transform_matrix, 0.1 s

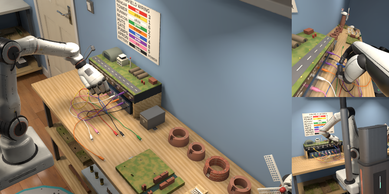R 584 65 131, 36 -9 -93, -3 -100 8, 0, tips 24 51 154, 26 77 156, 9 64 89, -14 61 80, -31 59 72. Base. Camera -134 -1266 1181, 48 65 -59, 80 -60 0
matrix: 0.932 -0.033 0.361 0.584 -0.001 -0.996 -0.088 0.065 0.362 0.081 -0.929 0.131; gripper: 0.000; thumb: 0.024 0.051 0.154; index: 0.026 0.077 0.156; middle: 0.009 0.064 0.089; ring: -0.014 0.061 0.080; little: -0.031 0.059 0.072
base: 0.000 0.000 0.000

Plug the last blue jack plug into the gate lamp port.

matrix: 0.932 -0.003 0.363 0.592 0.022 -0.998 -0.065 0.069 0.362 0.069 -0.929 0.120; thumb: 0.025 0.059 0.151; index: 0.027 0.069 0.152; middle: 0.009 0.063 0.089; ring: -0.014 0.062 0.079; little: -0.030 0.059 0.073
